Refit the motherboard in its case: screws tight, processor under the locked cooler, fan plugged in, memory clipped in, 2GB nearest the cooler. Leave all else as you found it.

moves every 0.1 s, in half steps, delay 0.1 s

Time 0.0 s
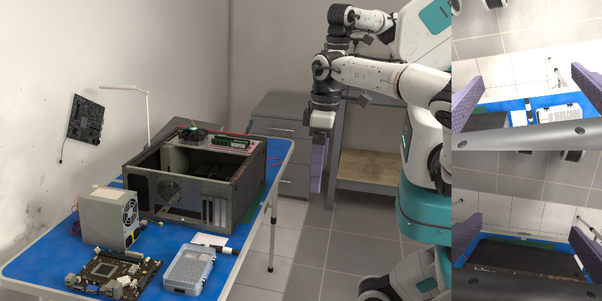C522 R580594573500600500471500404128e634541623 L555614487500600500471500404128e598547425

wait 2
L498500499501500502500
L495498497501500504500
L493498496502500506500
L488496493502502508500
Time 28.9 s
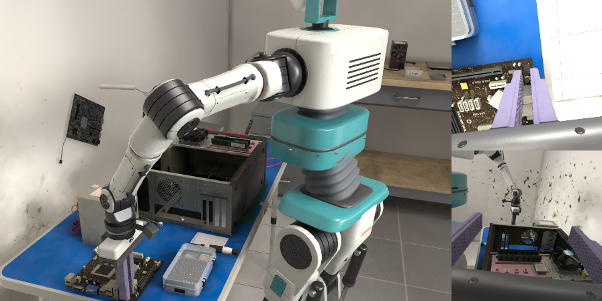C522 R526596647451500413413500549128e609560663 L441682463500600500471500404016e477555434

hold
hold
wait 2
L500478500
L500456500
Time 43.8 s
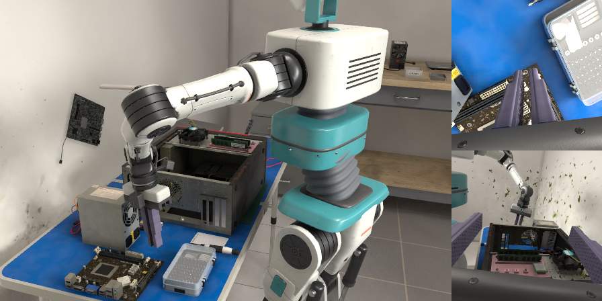C522 R527596647451500413413500549128e608559663 L453672502511599497582489444009e464560446

L430490477500478508540
L419490474501472510540
L419498474501472510540
L428510476501478510533
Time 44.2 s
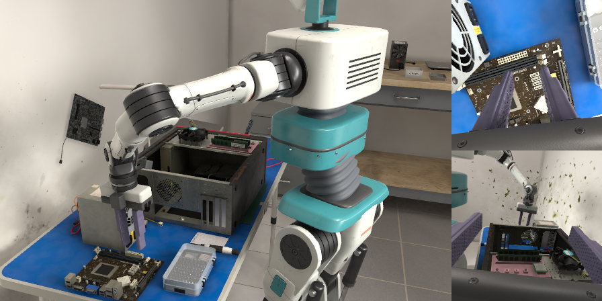C522 R527596647451500413413500549128e608559663 L437670497505600499591495460048e465559445

L442514482500484508500
L458512486500488506500
L479506492
L495502497501498502500
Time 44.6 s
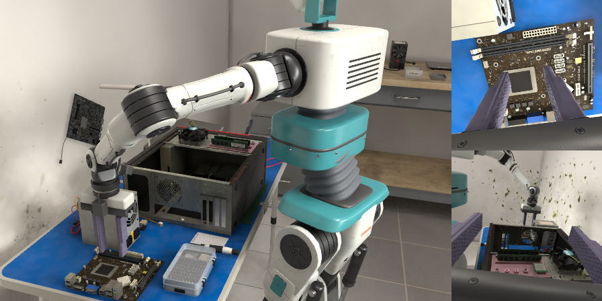C522 R527596647451500413413500549128e608559663 L426672493501600500596499470060e464560446

hold
hold
L500500500
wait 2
L525500505500508500495
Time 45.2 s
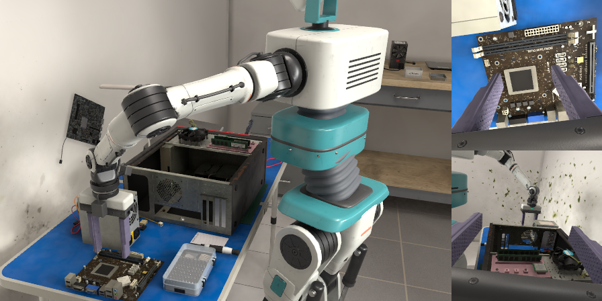C522 R527596647451500413413500549128e608559663 L426672493500600500596500471072e464560446

L550502512500516500500
L567502515498520501500
L574500517500522500500
L579502518500524500495
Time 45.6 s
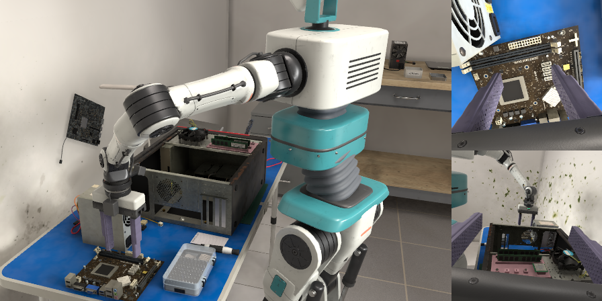C522 R527596647451500413413500549128e608559663 L435672495500600500592500461069e466559444

L576504517500524500495
L572512516499522498495
L560522513499520498495
L536532508499512498495
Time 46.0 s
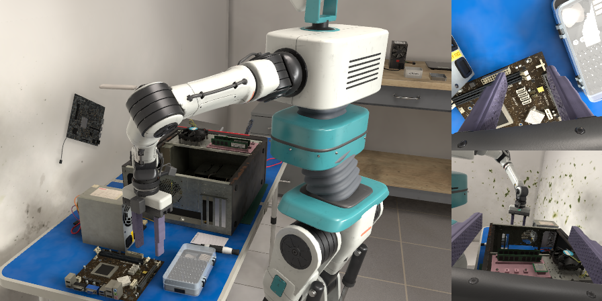C522 R527596647451500413413500549128e608559663 L452674499499600499584500445059e467559443

L513536502500504500495
L502524501502500499495
L500508500502498499495
L500500500500500500495
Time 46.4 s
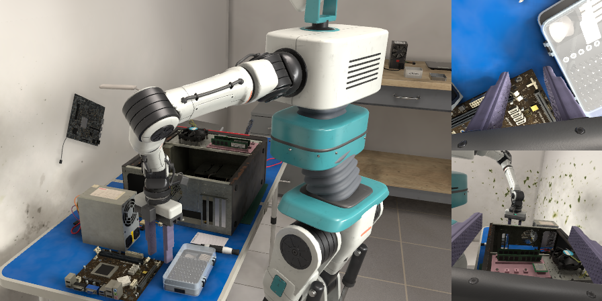C522 R526596647451500413413500549128e608559663 L456680500500600500581500441049e465562445

hold
hold
L499502502499498498495
L497504503
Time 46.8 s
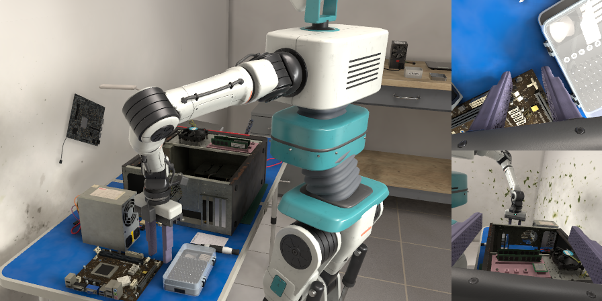C522 R527596647451500413413500549128e608559663 L456680500500600500581500441044e465562445

L497508503502500499500
L498512501
L500510500
L500508500
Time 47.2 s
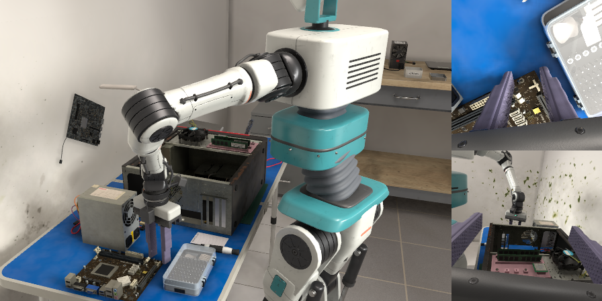C522 R527596647451500413413500549128e608559663 L456682500500600500581500441039e464563446

hold
L502504499
hold
hold
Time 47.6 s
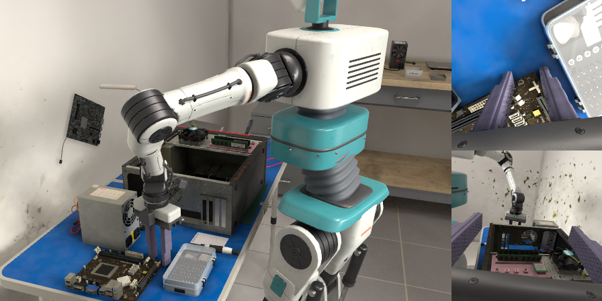C522 R527596647451500413413500549128e608559663 L456683500500600500581500441039e464563447

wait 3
L499498498
L501498498
hold
L501500498
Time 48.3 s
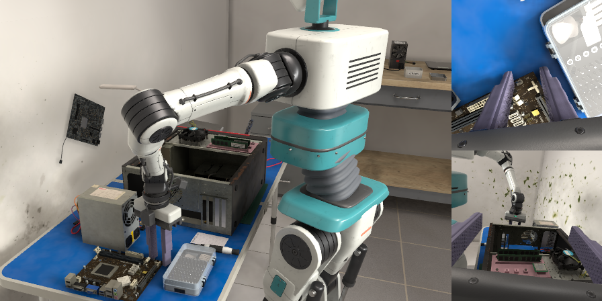C522 R527596647451500413413500549128e608559663 L456683500500600500581500441039e464563447

L501498498
hold
L502498499
L502498499
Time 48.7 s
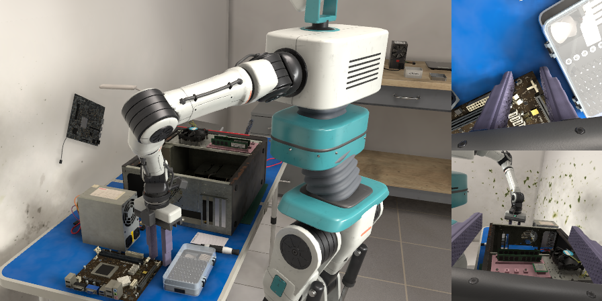C522 R527596647451500413413500549128e608559663 L456683500500600500581500441039e464563446

L502498499
hold
hold
hold
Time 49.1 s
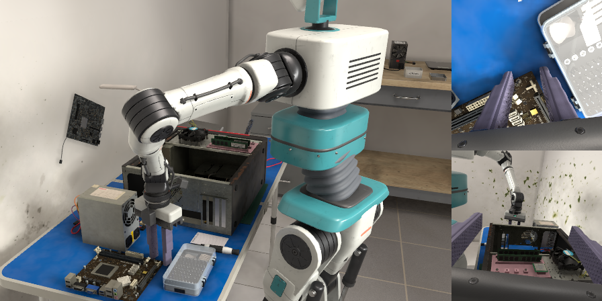C522 R527596647451500413413500549128e608559663 L457682499500600500581500441039e464562446

hold
hold
hold
L502500499
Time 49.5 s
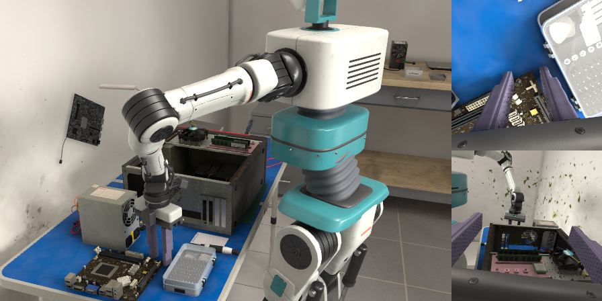C522 R527596647451500413413500549128e608559663 L457682499500600500581500441039e464562446

L502500501
hold
L501500502
L502500501
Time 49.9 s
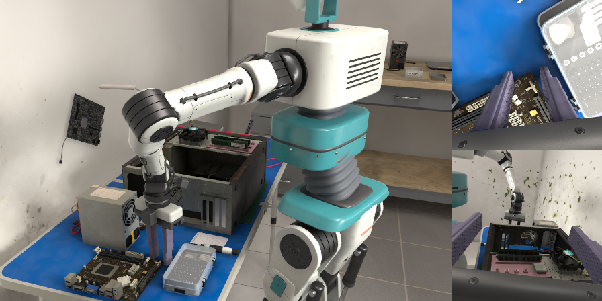C522 R527596647451500413413500549128e608559663 L457682500500600500581500441039e464563446

hold
hold
L501500502
hold
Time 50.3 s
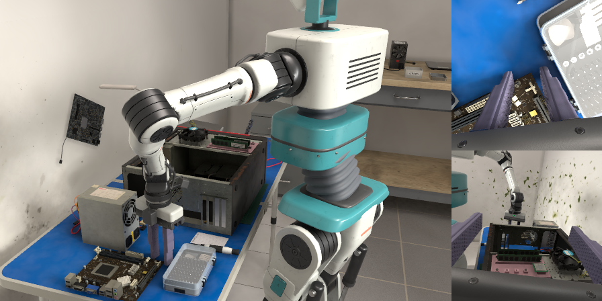C522 R527596647451500413413500549128e608559663 L457682500500600500581500441039e464563446

hold
hold
hold
hold
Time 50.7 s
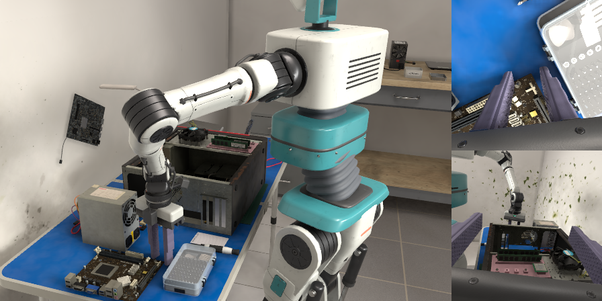C522 R527596647451500413413500549128e608559663 L457682500500600500581500441039e464563446

L498500501
hold
L496502501
hold
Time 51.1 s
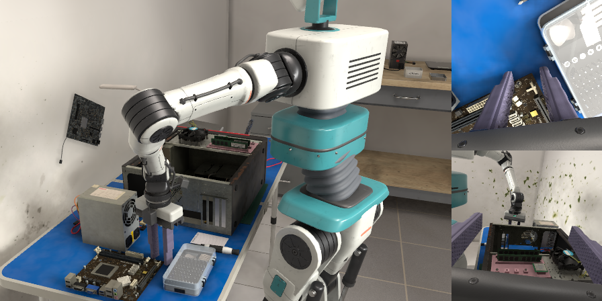C522 R527596647451500413413500549128e608559663 L457682500500600500581500441039e464563446

L498500501
hold
L498500499
hold
L498502499
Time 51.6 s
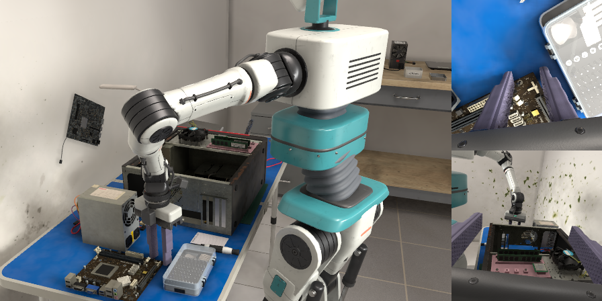C522 R527596647451500413413500549128e608559663 L456683500500600500581500441039e464563446

hold
L498500501
hold
hold
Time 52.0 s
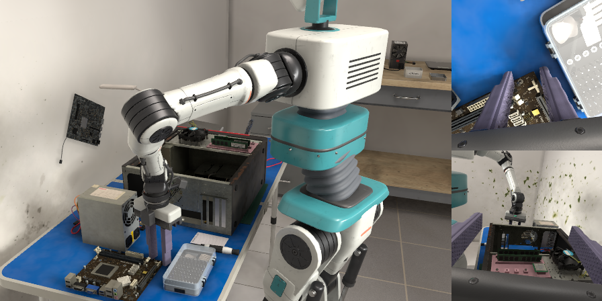C522 R527596647451500413413500549128e608559663 L456683500500600500581500441039e464563446

L500500500
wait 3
L502502499
L501502498
L501502498
L501500498
L502498499
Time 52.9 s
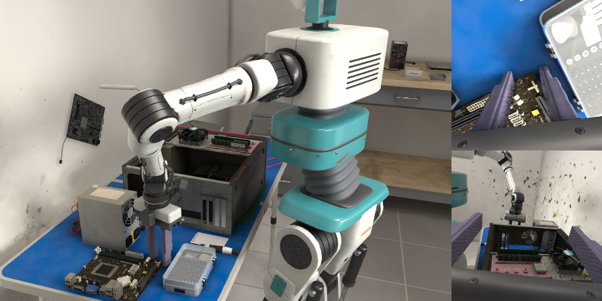C522 R527596647451500413413500549128e608559663 L456683500500600500581500441039e464563446

hold
L502498501
hold
L502498499
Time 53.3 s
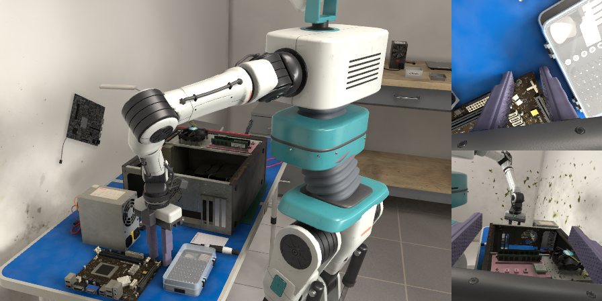C522 R527596647451500413413500549128e608559663 L457683500500600500581500441039e464563446

L502498499
L502498499
hold
L502500499
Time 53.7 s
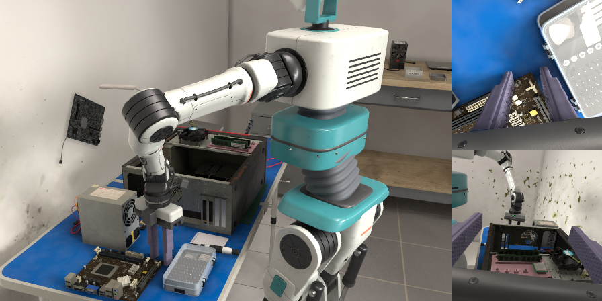C522 R527596647451500413413500549128e608559663 L457682500500600500581500441039e464562446

hold
hold
hold
hold
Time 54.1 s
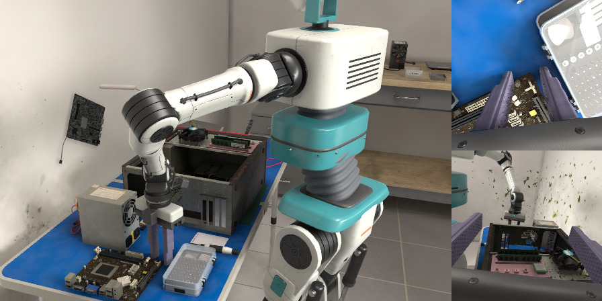C522 R527596647451500413413500549128e608559663 L457682500500600500581500441039e465562446

hold
hold
hold
hold
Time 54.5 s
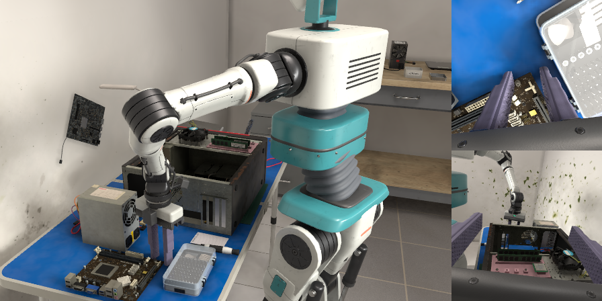C522 R527596647451500413413500549128e608559663 L457682500500600500581500441039e465562446

hold
hold
hold
L498498501
L498494501
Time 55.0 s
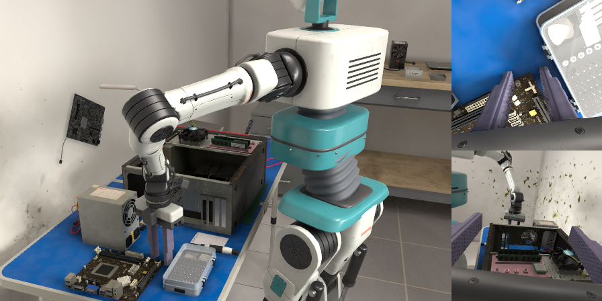C522 R527596647451500413413500549128e608559663 L457682500500600500581500441039e465562446

L498490501
L501484502
L500474500
L500466500
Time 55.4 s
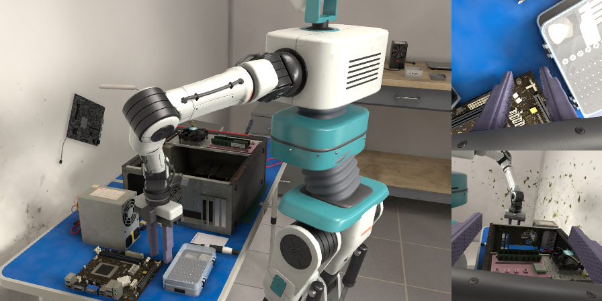C522 R527596647451500413413500549128e608559663 L457680500500600500581500441039e465561445

L500466500
L500470500
L500484500
hold
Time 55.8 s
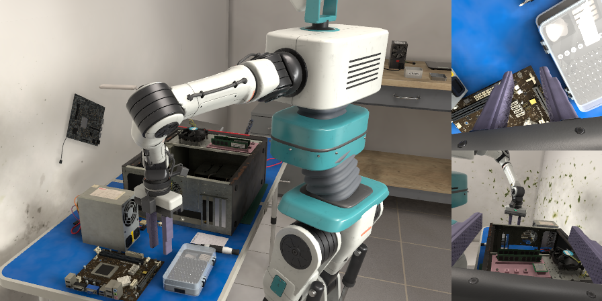C522 R527596647451500413413500549128e608559663 L457673500500600500581500441039e468558442

L500500500
hold
L496500499500498500533
L470498492500492500500
L440498483500484500500
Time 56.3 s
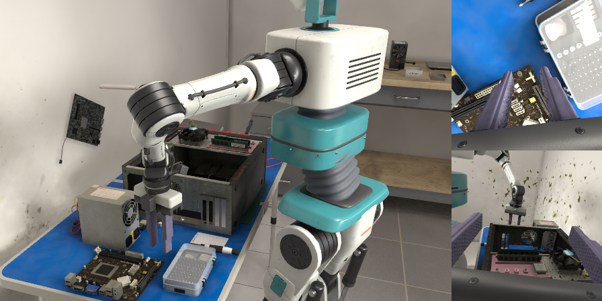C522 R527596647451500413413500549128e608559663 L457672500500600500581500442039e468558442

L414498472498478501500
L398500466498472501500
L396506467501472502500
L403512471501476502500
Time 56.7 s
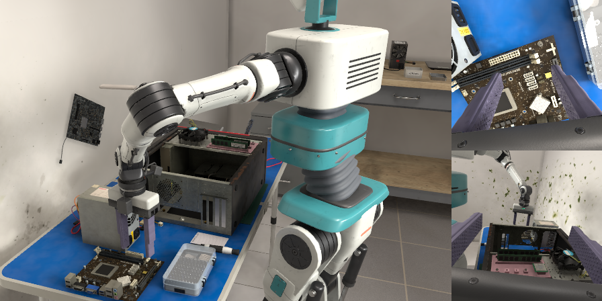C522 R527596647451500413413500549128e608559663 L439672494501600499590499456072e467558442

L423514475499482502500
L447514483499486502500
L472508492
L491502497
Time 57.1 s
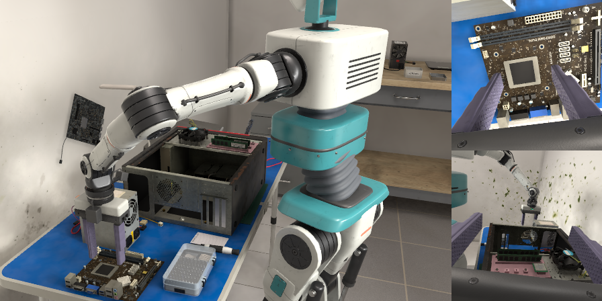C522 R526596647451500413413500549128e608559663 L422675489500600500595500470072e464561447

L498500501500500500500
L500500500
hold
L500502500
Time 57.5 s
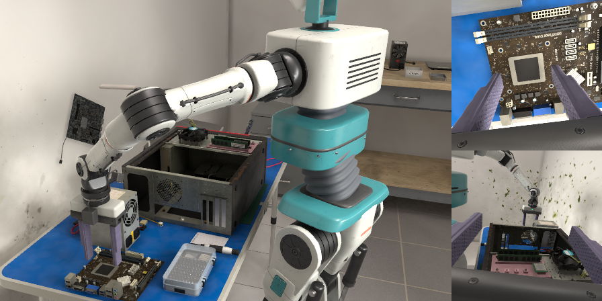C522 R527596647451500413413500549128e608559663 L421675488500600500596500471072e463562447

L502516499
L502532499
L501538498
L500532500
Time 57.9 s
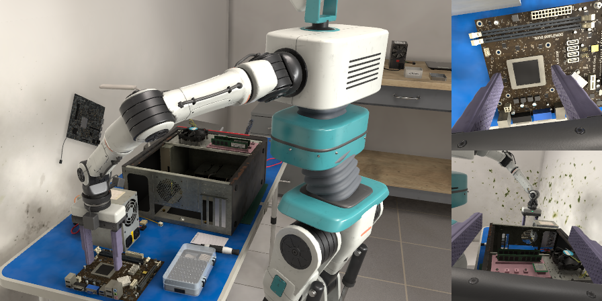C522 R527596647451500413413500549128e608559663 L421680488500600500596500471072e463563448

L500518500
L500506500
hold
hold
L500500500500500500460
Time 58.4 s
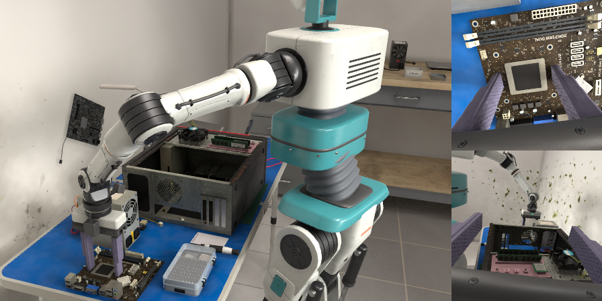C522 R527596647451500413413500549128e608559663 L421683488500600500596500471072e461565450

L500500500500500500460
L500500500500500500460
hold
L500500500500500500460
L500500500500500500490
